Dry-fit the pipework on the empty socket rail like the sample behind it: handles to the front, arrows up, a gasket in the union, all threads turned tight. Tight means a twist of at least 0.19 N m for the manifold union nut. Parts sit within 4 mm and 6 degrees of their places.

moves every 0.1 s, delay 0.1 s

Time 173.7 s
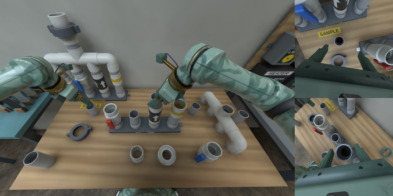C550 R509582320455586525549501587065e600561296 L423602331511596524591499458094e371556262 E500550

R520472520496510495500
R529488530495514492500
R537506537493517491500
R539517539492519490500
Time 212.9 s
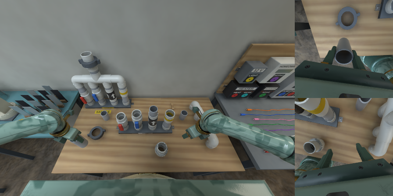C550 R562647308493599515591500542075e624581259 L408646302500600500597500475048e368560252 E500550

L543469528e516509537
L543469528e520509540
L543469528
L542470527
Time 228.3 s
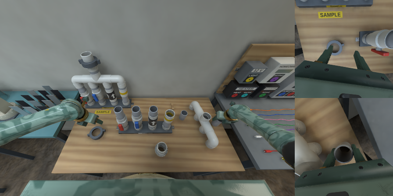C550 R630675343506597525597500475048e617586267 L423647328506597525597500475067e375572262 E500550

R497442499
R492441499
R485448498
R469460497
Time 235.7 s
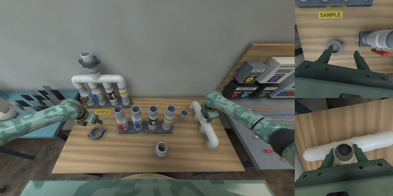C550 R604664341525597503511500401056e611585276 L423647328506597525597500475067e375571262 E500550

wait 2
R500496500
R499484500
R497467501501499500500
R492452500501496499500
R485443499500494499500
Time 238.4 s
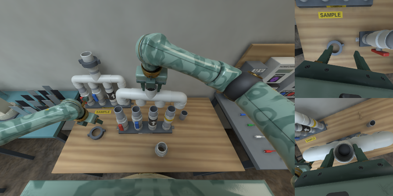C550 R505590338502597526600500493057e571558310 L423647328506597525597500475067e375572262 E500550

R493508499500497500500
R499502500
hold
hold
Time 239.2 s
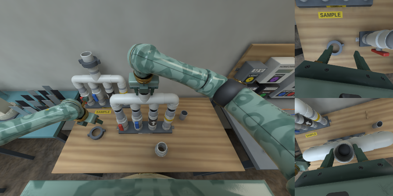C550 R499597337500597526600500501057e567564309 L423647328506597525597500475067e375572262 E500550

R500511497e499514495
R500509498e500510496
R500507499e501507497
R500508499e501507497
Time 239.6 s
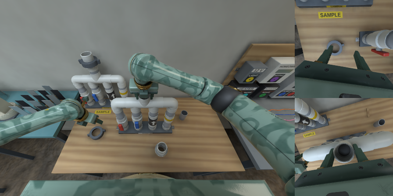C550 R499603336500597526600500500057e566570306 L423647328506597525597500475067e375571262 E500550

R500507500e501507497
R500508499e501507497
R500507499e501507497
R500507499e501506497
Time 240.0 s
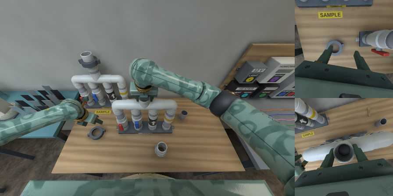C550 R499607336500597526600500500057e566573305 L423647328506597525597500475067e375571262 E500550

Re501503498
hold
hold
R500503499500500501518
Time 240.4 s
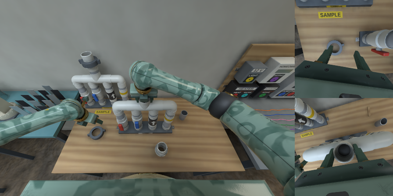C550 R499609336501597526600499500057e566574305 L423647328506597525597500475067e375572262 E500550

R500502499
R500500500
R500496500
R501484499
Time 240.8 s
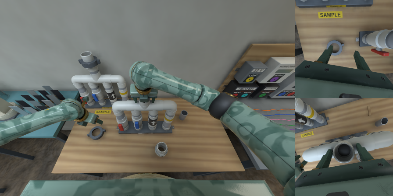C550 R499609336500597526600500500075e566575304 L423647328506597525597500475067e375572262 E500550

R502470499
R506460501
R512458503500500500495
R525470507
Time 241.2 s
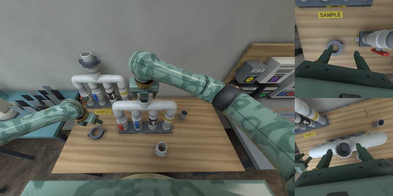C550 R500599337500597526600500500075e567566308 L423647328506597525597500475067e375571262 E500550

R538487511e531496497
R547506514e536515489
R553519516e539526482
R555525516e539529477
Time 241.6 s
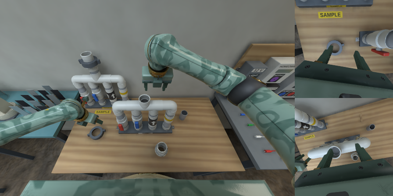C550 R514592341500597526600500500070e579563307 L423647328506597525597500475067e375571262 E500550

R556526516e536528474
R555526516e532525473
R554527516501500500500e528523473
R550530515e523522474
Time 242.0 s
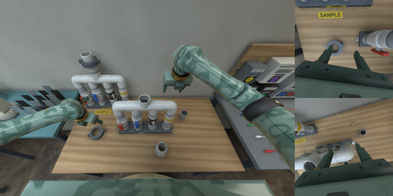C550 R537603347500597525600500500070e594574297 L423647328506597525597500475067e375572262 E500550

R544534513
R540540512
R540544512
R535545511
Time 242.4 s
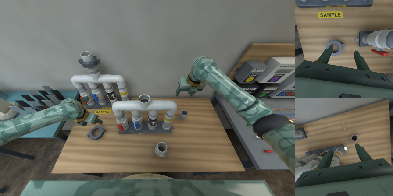C550 R557617353500597525600500500070e602583286 L423647328506597525597500475067e375571262 E500550

R530546509
R520550506
R511554504
R504556502
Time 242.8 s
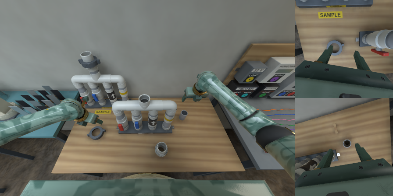C550 R570637357500597525600500500070e604589280 L423647328506597525597500475067e375571262 E500550

R500552500
R498541499501500500500
R498528500
R498514500
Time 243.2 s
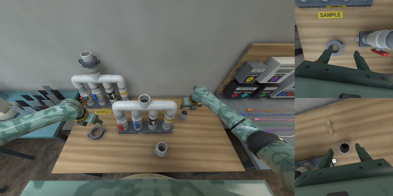C550 R572658357500597525600500500070e599595277 L423647328506597525597500475067e375571262 E500550

hold
R499500500
hold
R499501499
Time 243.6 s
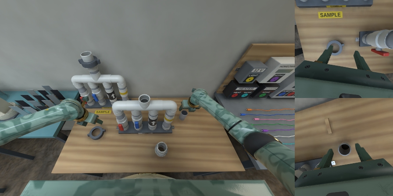C550 R571662357500597526600500500070e597596277 L423647328506597525597500475067e375571262 E500550

R499509498
R499518497
R499524497
R500525498
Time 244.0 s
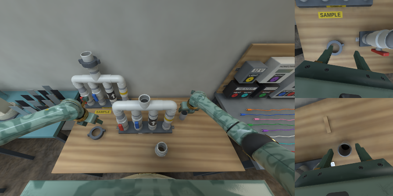C550 R571667356500597526600500500070e596597277 L423647328506597525597500475067e375571262 E500550

R500523499
R500519500
R500511500
R500504500501500500463
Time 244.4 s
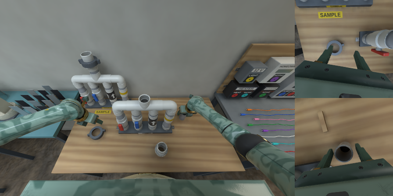C550 R571677356500597525600500500070e592598278 L423647328506597525597500475067e375571262 E500550

hold
hold
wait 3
R501497499
R501486499
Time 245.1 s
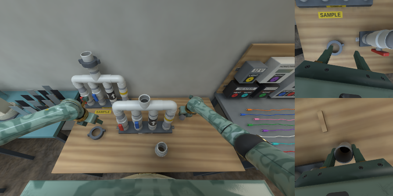C550 R571677356500597526600500500047e591599277 L423647328506597525597500475067e375571262 E500550

R500471500
R499455500499500500500
R500444500
R500439500
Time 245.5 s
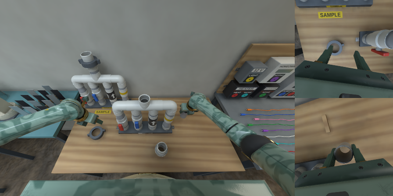C550 R571666356500597526600500500047e596597276 L423647328506597525597500475067e375571262 E500550

R499438499
R498440499
R496444499500499500500
R488445497500497500500
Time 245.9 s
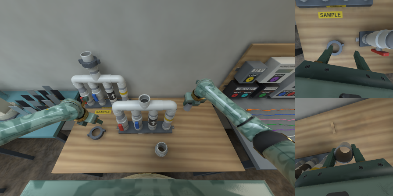C550 R570641356500597526600500500047e603591278 L423647328506597525597500475067e375571262 E500550

R479445494499495500500
R474444492499495500500
R473443492499494500500
R474446492499494500500
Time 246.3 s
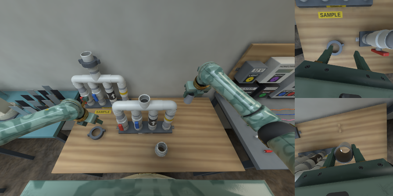C550 R563618354499596526600500506047e605584283 L423647328506597525597500475067e375571262 E500550

R473449492499494500500
R467459490500493500500
R459470488500492500500
R450478486499490500500
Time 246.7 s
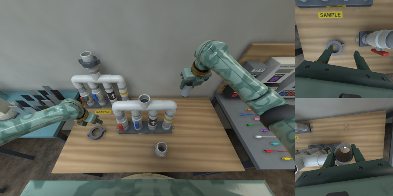C550 R552598351497597526599499515047e603572293 L423647328506597525597500475067e375571262 E500550

R445481484499488501500e471487522
R443483483500488501500e467489521
R441484483500488500500e463488520
R443484483500488500500e461487518
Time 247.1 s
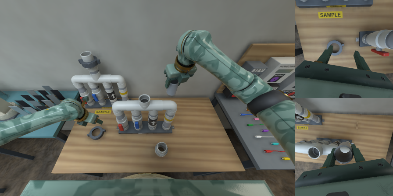C550 R529590345492597525595500530047e592566302 L423647328506597525597500475067e375571262 E500550

R444484483500488500500e461488515
R452489485500490501500e464492511
R461495488500492501500e470497506
R475505493500494501500e479506501
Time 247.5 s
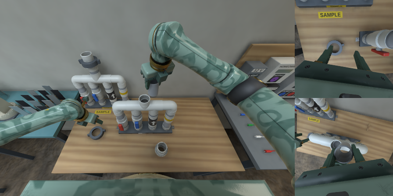C550 R506584338489597523589500545047e576561309 L423647328506597525597500475067e375572262 E500550

R486512495e487512498
R494510498500499500500
R498504499
hold
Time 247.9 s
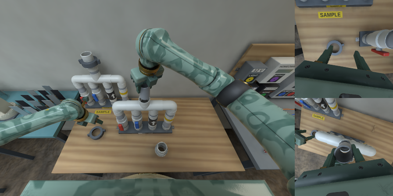C550 R499588336487597522587500550047e569564308 L423647328506597525597500475067e375572262 E500550

hold
hold
hold
R500506500501500501500
R499513501502500501500
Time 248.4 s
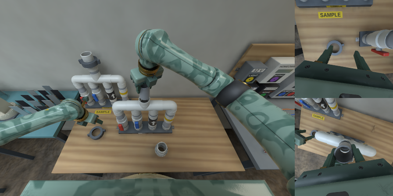C550 R499588336487597522586500550047e569564308 L423647328506597525597500475067e375571262 E500550

R499516501
R500515500
R500514500
R500514499
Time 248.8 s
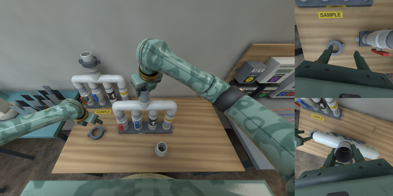C550 R498594336486596524586500550047e569570306 L423647328506597525597500475067e375572262 E500550

R500513499e498515493
R501512500e498514493
R500507500e499508496
R500503499e500503499
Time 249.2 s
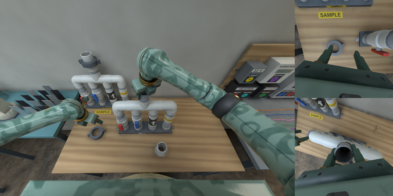C550 R498600337486596524586500550047e568576304 L423647328506597525597500475067e375572262 E500550

Re501503499
hold
R500503500500500500519
R500502500
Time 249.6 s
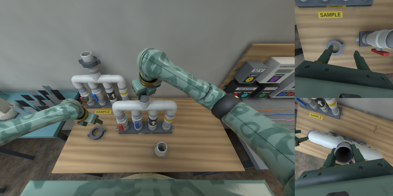C550 R498600337486596524586500550047e569575304 L423647328506597525597500475067e375572262 E500550

R500501500
R500497499500500501500
R500495499 L499501499500501500500
R500484499 L496509498498504500500
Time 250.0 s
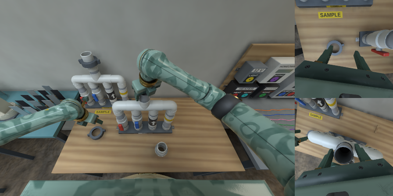C550 R498600336486596524586500550066e569576304 L423647328506597525597500475067e375571262 E500550

R500472500 L492520497494508502540
R502461500 L486532496491513504540
R507455500e506462513 L481540495489517505526
R519462502e515469507 L481540494489517505500
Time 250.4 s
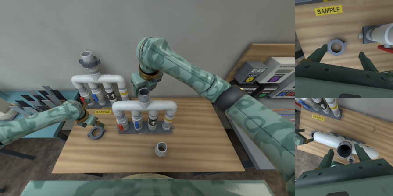C550 R498590337486596524586500550066e570567308 L419655327506598517593500464107e377574264 E500550

R531474504500501500500e526480501 L483535495490515506500
R544492506e536497494 L488527496493511505500
R551508507500502500500e541513487 L493519498496506503500
R555517508e542521481 L496509499498503502500
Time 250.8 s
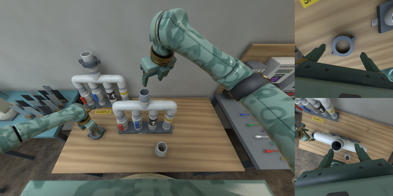C550 R510578338486596524587500549066e580558308 L412670325501600502584500445110e383580268 E500550

R556519509500502500500e540521477 L498502499500501501500
R558520508e539522473
R557520508500502500500e534521472
R557520508500502499500e531520471
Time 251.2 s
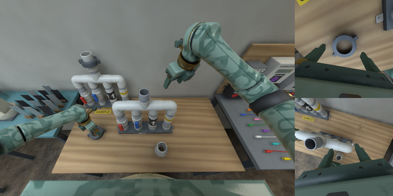C550 R534586342486596524588501547066e597568299 L411672325500600500582500443110e384581269 E500550

R557520509500502499500e527518471
R556519509500502500500e523516471
R556519508500502500500e520514472
R554518508500502499500e517512474
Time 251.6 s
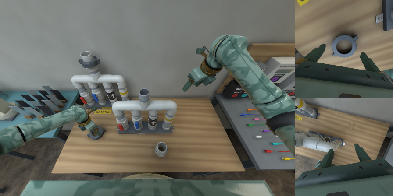C550 R558594345487596524589501545066e609575286 L411672325500600500582500443110e384581269 E500550

R549517507500502499500e512510479
R537513505
R525509504 L500500500
R512504502501501500500
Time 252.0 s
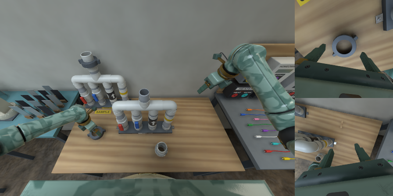C550 R578601348488596524590501543066e614580277 L411672325500600500582500443110e384581269 E500550

hold
R500500499
hold
L500501500
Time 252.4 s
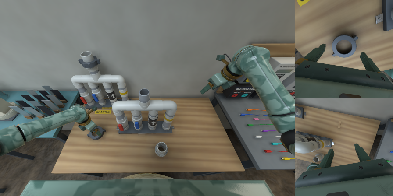C550 R581602348488596525590500543066e615580276 L411672325500600500582500443110e384581269 E500550

L500507499
L500515497
L500520497
L500521499
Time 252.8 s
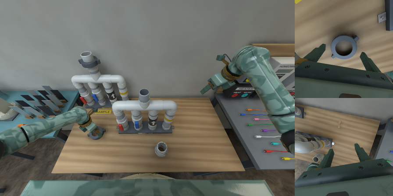C550 R581602348488596525590500543066e615580276 L411677324500600500582500443110e385583269 E500550

R500499500 L500519499
L500516499
L500509500
L500503500500500500465
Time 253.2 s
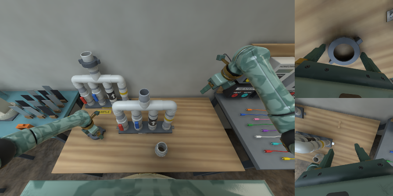C550 R581602348488596525590500543066e615580276 L411684324500600500582500443110e389587269 E500550

hold
hold
L500499500
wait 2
L500497500
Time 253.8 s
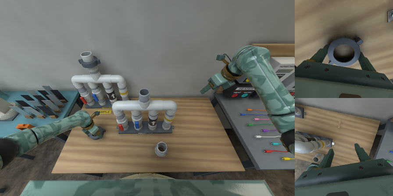C550 R581602348488596525590500543066e615580276 L411685324500600500582500443090e390587270 E500550

L501486499
L504474497500499500500
L514469488500497500500
L526472478500494500500
